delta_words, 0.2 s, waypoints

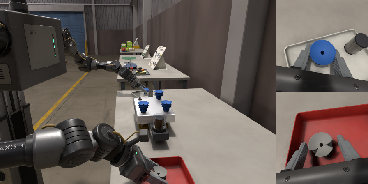R 57 388 451, 74 64 19, 25 0 -97, 66. L 57 389 1325, 76 64 -8, -10 0 -99, 45. Camera 421, 0 29 96, 100 1 0

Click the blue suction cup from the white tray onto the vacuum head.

R left 11 up 35 near 1 cw 1 tipleft 1 L left 3 up 38 near 6 cw 1 close 10
